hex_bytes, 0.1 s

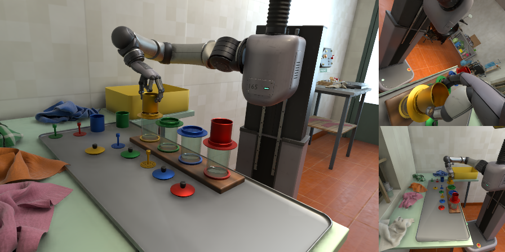R -115 164 801, 0 100 0, 89 0 -46, 45, tips 13 10 104, 20 67 105, 5 66 105, -8 36 47. Base. Camera 327, 2 30 95, 100 -6 0

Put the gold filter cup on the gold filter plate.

7FD80081E800800800A0D800800800800800800800800800800800800800800800
